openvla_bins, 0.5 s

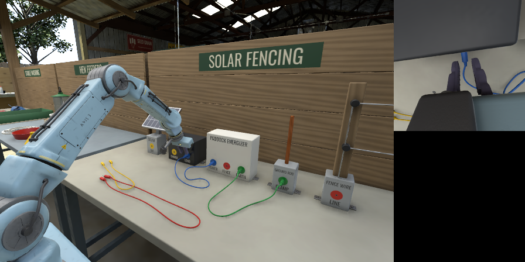R -75 101 984, 23 78 58, 85 13 -51, 21. Base. Camera 427, 0 -97 -25

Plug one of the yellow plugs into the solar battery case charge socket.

63 106 103 128 64 112 76 128 128 128
